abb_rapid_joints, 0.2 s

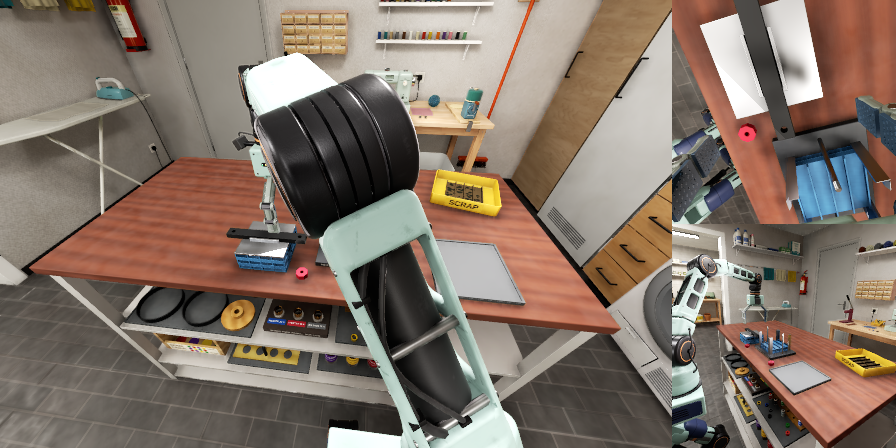R joints -53 32 -28 70 14 82 117, 481 327 145, 0 0 -100, 100 -1 0, 138. Torso joints 234. Base. Head 6 40. Camera 5 144 520, 76 8 -64, 11 -99 0
MoveAbsJ [-53.4,31.6,-28.3,69.6,14.3,82.3,117.3], vmax, fine, tool0;
g_MoveTo 138.0;
Set_torso [234.1];
Set_base [0.0,0.0,0.0];
Set_head [6.1,40.0];

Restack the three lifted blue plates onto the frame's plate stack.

MoveAbsJ [-55.3,34.8,-27.1,68.8,15.4,79.7,120.3], vmax, fine, tool0;
Set_head [5.9,40.0];
